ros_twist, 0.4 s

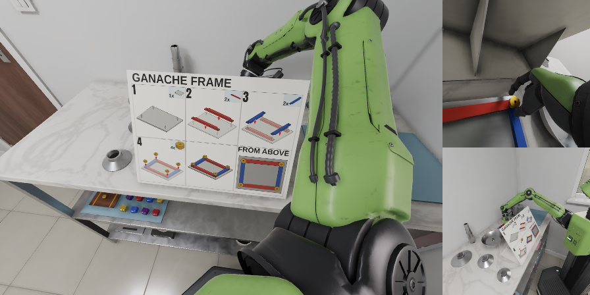R 476 -404 40, 0 0 -100, -3 100 0, 10, tips -1 31 125, 31 65 125, 7 45 69, -10 41 62. Base. Head -38 48. Camera 112 -49 448, 53 -41 -74, -62 -79 0

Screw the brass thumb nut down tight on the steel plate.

twist: {linear: {x: 0.000, y: 0.000, z: 0.000}, angular: {x: 0.00, y: 0.00, z: 0.00}}
gripper: {position: 0.000}
thumb: {thumb_x: 0.030, thumb_y: 0.026, thumb_z: -0.001}
index: {index_x: -0.020, index_y: -0.029, index_z: -0.007}
middle: {middle_x: 0.000, middle_y: 0.000, middle_z: 0.000}
ring: {ring_x: 0.000, ring_y: 0.000, ring_z: 0.000}
cmd_vel: {linear: {x: 0.000, y: 0.000}, angular: {z: 0.000}}
head: {pan: 0.00, tilt: 0.00}
